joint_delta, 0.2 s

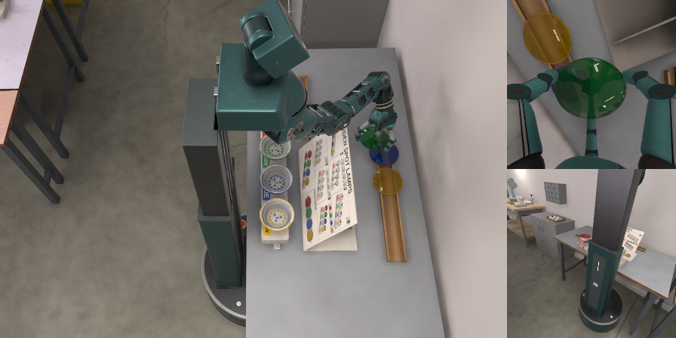R joints -46 37 49 -41 -99 -89, 446 272 138, -10 -13 -99, -64 77 -3, 109, tips 0 -64 153, 53 31 153, -54 31 153. Torso joints 828. Base. Camera 59 -723 1741, -3 47 -88, 100 2 -3

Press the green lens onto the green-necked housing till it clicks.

R429504527501497459485t500508501i489494501m512493501 B500500500
